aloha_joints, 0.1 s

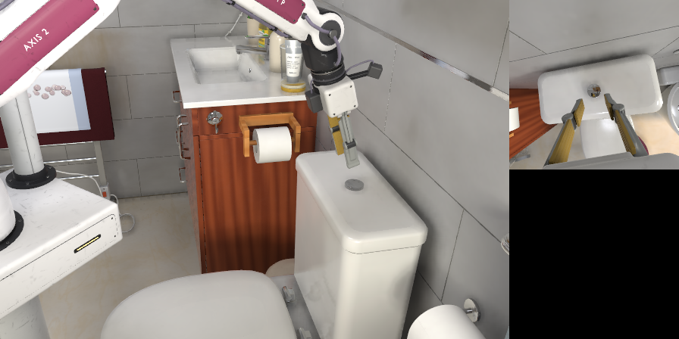R joints -58 48 74 0 40 11, 398 602 887, 17 26 -95, 74 -67 -6, 47. Camera 748 -275 1338, -49 74 -47, 83 55 0
[-1.010, 0.832, 1.288, -0.002, 0.703, 0.184, 0.32]

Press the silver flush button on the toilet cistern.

[-1.008, 0.673, 1.480, -0.001, 0.669, 0.182, 0.60]
